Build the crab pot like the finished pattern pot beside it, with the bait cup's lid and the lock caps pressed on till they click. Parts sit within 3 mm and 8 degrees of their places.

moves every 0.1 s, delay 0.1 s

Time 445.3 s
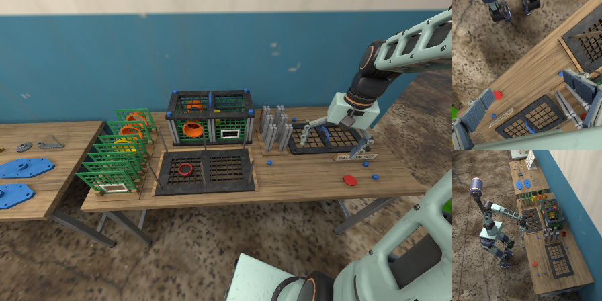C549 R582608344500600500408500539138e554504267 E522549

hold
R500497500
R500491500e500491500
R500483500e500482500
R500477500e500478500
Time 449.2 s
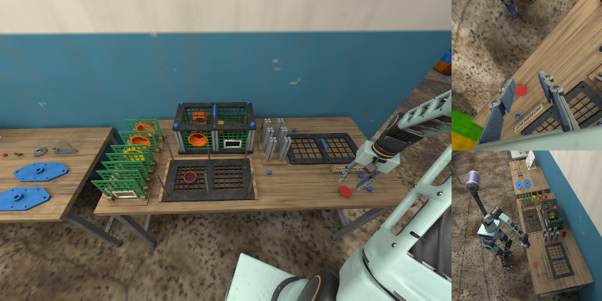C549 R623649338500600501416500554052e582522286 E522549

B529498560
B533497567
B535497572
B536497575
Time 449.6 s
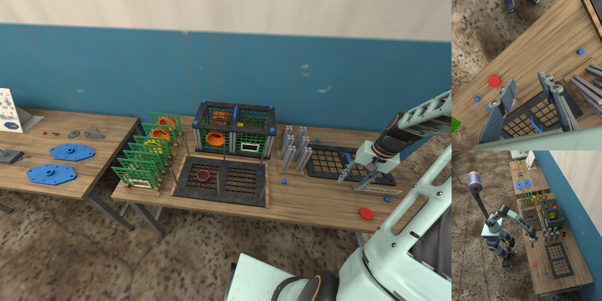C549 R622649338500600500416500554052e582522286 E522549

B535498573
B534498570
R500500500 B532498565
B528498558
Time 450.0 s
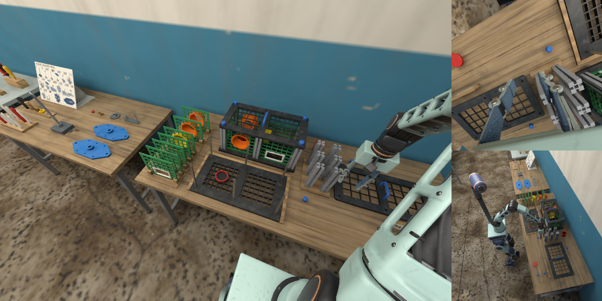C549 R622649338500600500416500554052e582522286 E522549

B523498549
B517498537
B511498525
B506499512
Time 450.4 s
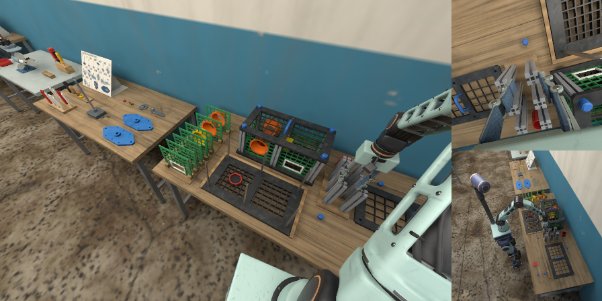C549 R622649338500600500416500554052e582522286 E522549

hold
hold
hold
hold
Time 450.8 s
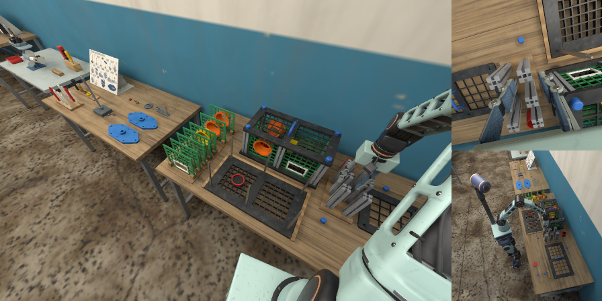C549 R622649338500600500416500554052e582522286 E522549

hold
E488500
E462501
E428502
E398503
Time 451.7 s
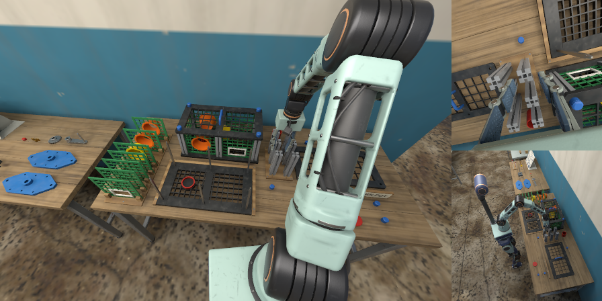C549 R553649386500600500400500506052e544521320 E492550

hold
hold
hold
hold
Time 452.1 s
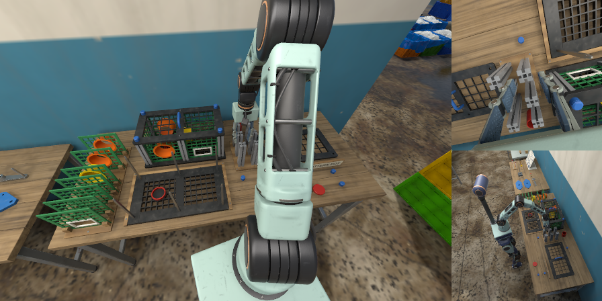C550 R520649394500600500401500485052e524521327 E480550

hold
hold
R502509499500501500492
R504518498
R503523498
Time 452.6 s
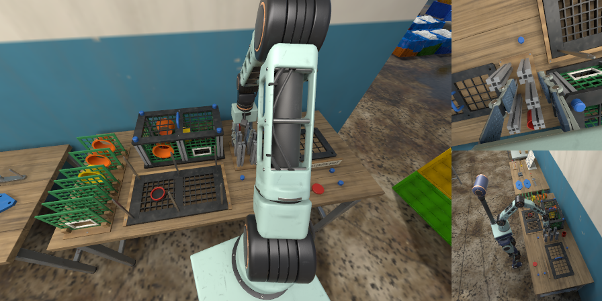C550 R520651394500600500401500486048e524522328 E480550

R501523499
R500518499
R500511500
R500505500
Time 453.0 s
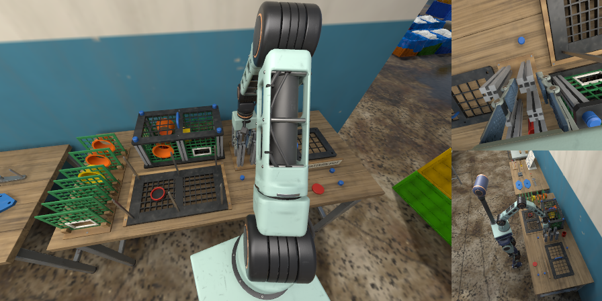C550 R521660393500600500401500486044e524526332 E480550

hold
hold
R500500500500500500474
hold
hold
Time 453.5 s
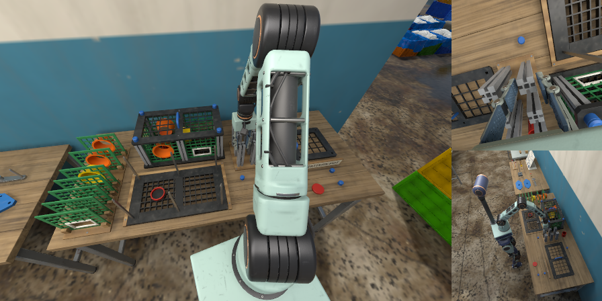C550 R521661393500600500401500486041e524527333 E480550

hold
hold
hold
hold
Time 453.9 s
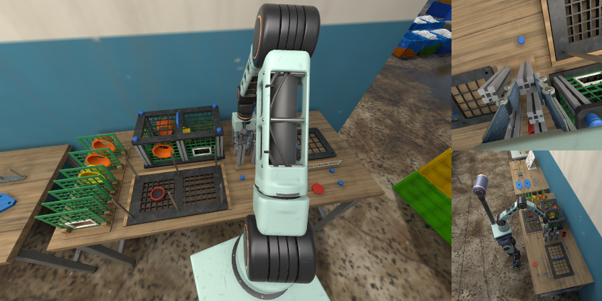C550 R521661393500600500401500486032e524527333 E480550

hold
R500486500
R500470500
R498453499
R496443498
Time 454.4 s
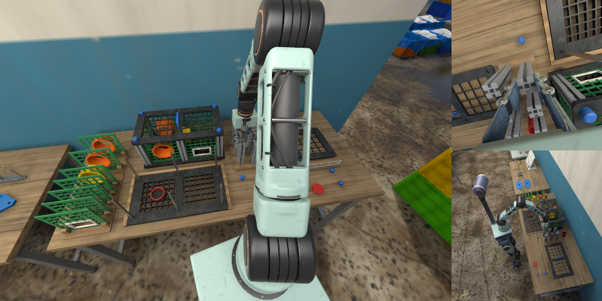C550 R521655393500600500401500486031e524524330 E480550

R491438495
R484439491
R477444486
R469448483
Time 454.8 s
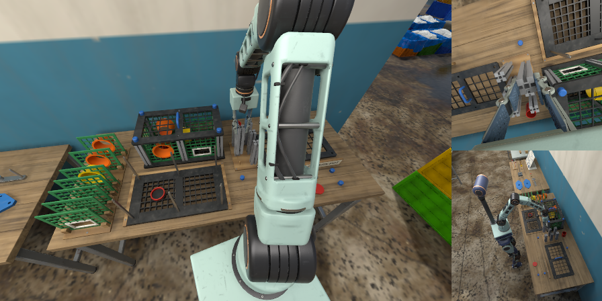C550 R516629391500600501401500486031e522513316 E480550

R461457477
R455467473
R451478471
R448485469
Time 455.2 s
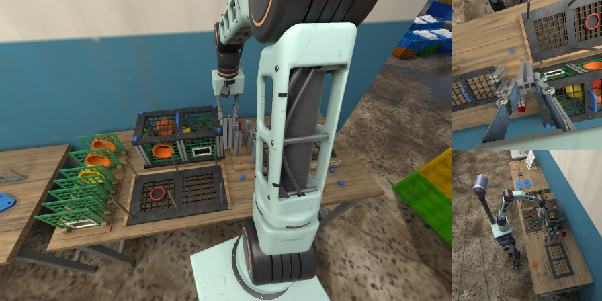C550 R500609381500600501401500486031e518505302 E480550

R446493468
R446498467
R446500468
R446501468
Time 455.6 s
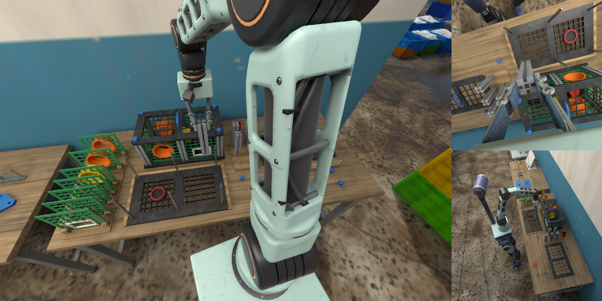C550 R476605368500600501401500486031e513503294 E480550

R445501467
R446501468
R445501467
R445502467
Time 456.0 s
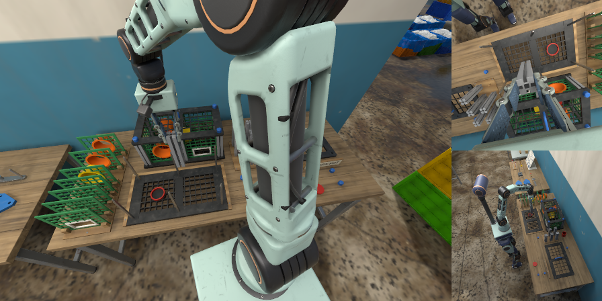C550 R452606354500600500401500486031e507503293 E480550

R446501468
R445501468
R446501468
R445501467
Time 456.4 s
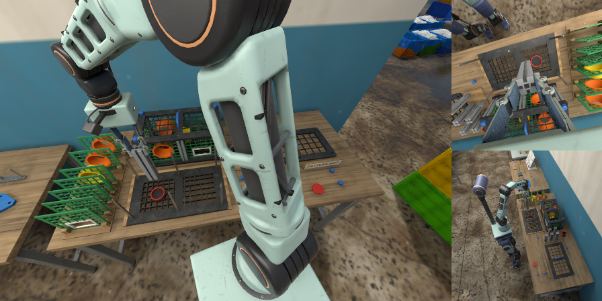C550 R428607340501600500401501486031e497506295 E480550

R447501468
R450502469
R460501475
R472500483
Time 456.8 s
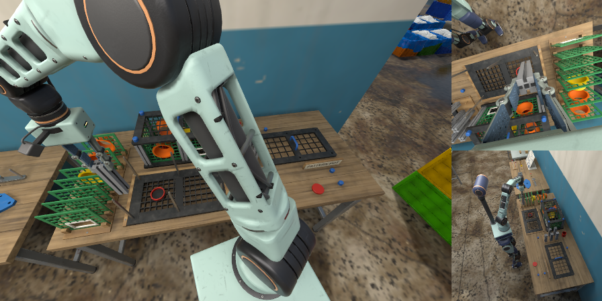C550 R404607326501600500401501486031e483513297 E480550

R487500493
R497500498
R500499500500500500500
hold
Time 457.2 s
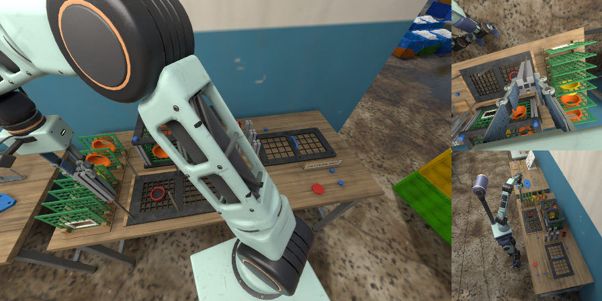C550 R397608321500600500401500486031e478515297 E480550

R500500500
R501501500
R501505499e501501504
R501510497
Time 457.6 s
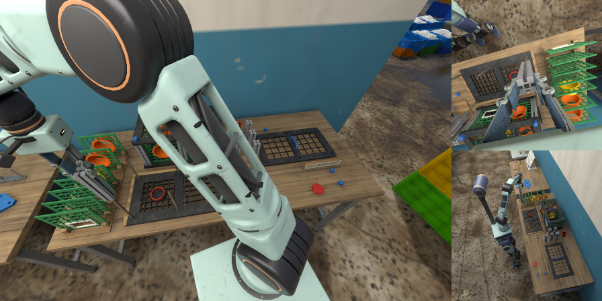C550 R397608321500600500401500486031e478515297 E480550

R501514498
R500515498
R500516500
R500519500
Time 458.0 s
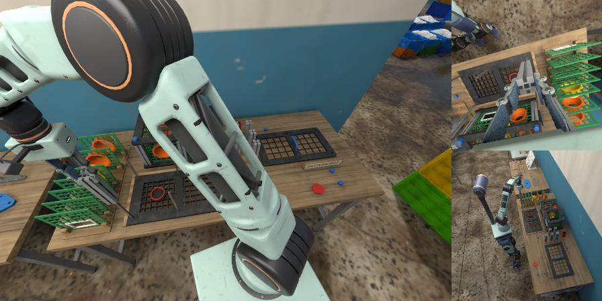C550 R397613320500600500401500486031e477516299 E480550

R500530500
R500541500
R500549500
R500550500
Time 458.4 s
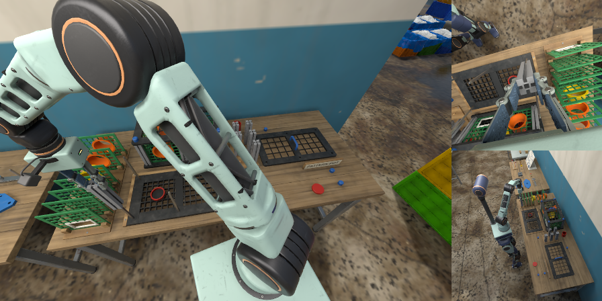C550 R397627320500600500401500486031e474520301 E480550

R500550500
R500550500
R500542500
R500530500
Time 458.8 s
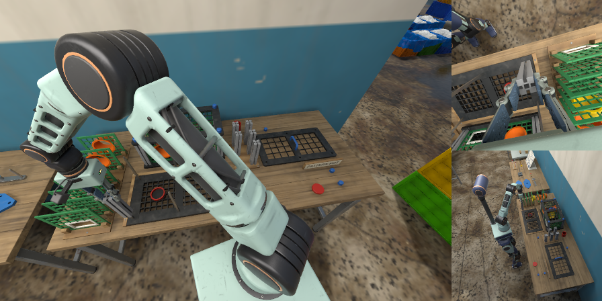C550 R397649320500600500401500486031e466528305 E480550

R500520500
R500512499
R500505499
R500502500
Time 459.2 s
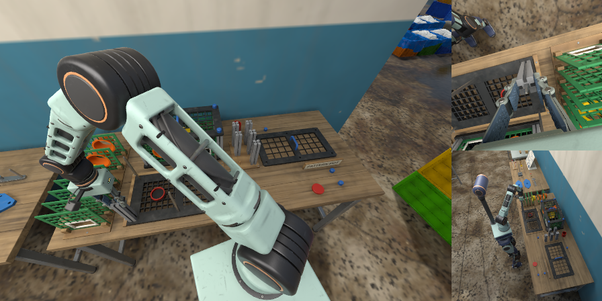C550 R397659320500600500401500486032e462533306 E480550

hold
hold
R500500500
hold
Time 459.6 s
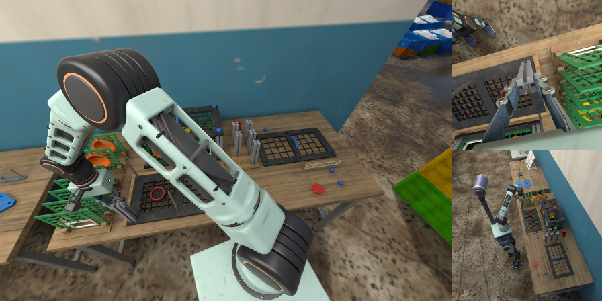C550 R397659320500600500401500486031e462533306 E480550

hold
hold
R500500500500500500519
hold
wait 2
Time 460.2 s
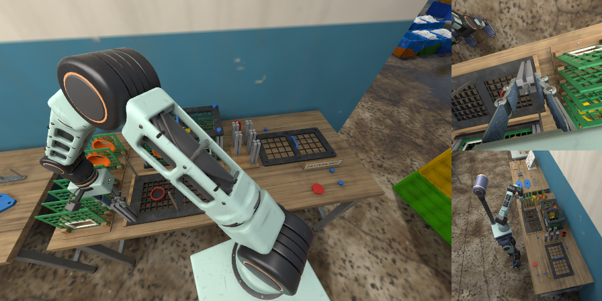C550 R397659320500600500401500486041e462533306 E480550

hold
R500490500
R501477500
R507462503
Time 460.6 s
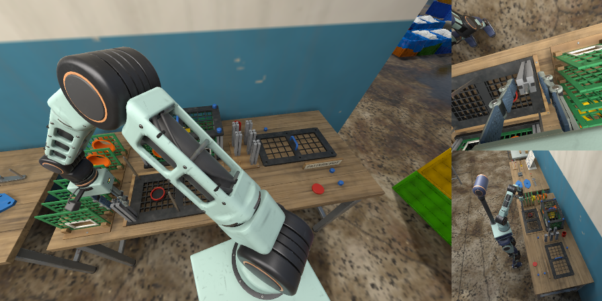C550 R397658320500600500401500486051e463532306 E480550

R514453508
R529464516
R545484525
R553498529
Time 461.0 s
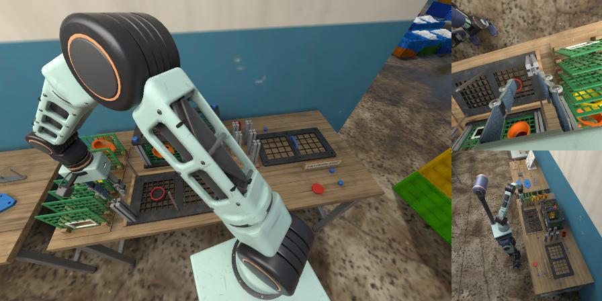C550 R404641324500600500401500486051e473521304 E480550

R555503530
R555504530
R555504531
R556504531
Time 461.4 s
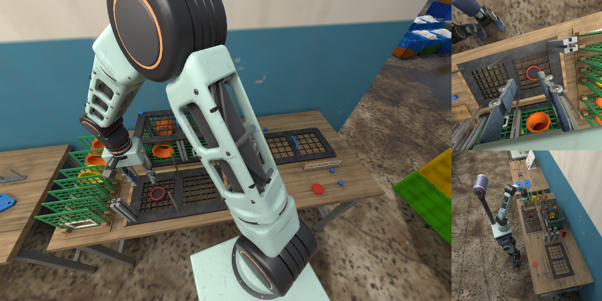C550 R428641336499600500401500485051e487514306 E480550

R554504529
R555504530
R555504530e527497510
R554504530
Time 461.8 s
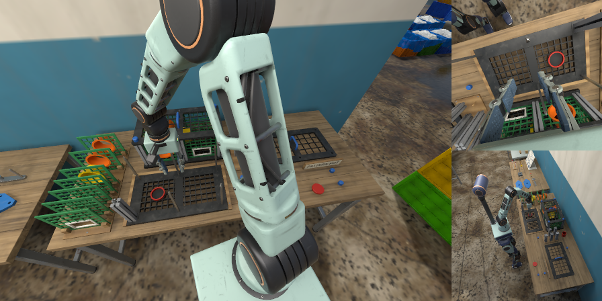C550 R452643350500600500401500486051e499511308 E480550

R554504530500500500500
R554504530
R554504530
R555504530
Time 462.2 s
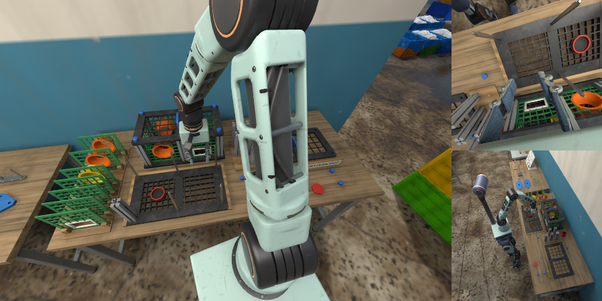C550 R476645362499600500401499485051e511511312 E480550

R554504530
R554504530500501499500
R555504530
R555504529
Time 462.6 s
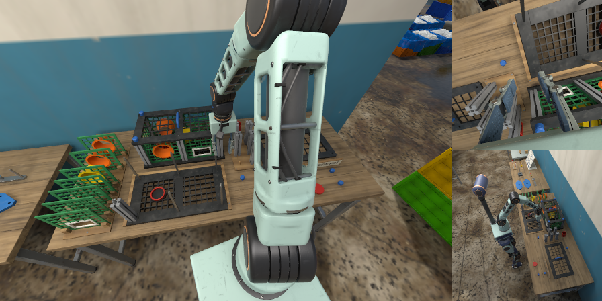C550 R501646375499600500401499486051e521514318 E480550

R555504530
R553504530
R550504528
R542503523
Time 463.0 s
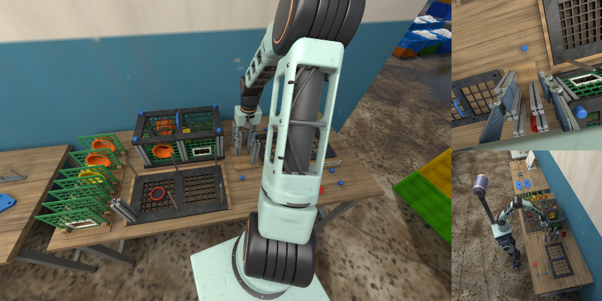C550 R525648388499600499401499486051e532519324 E480550

R531503516
R516501508
R505500503
hold
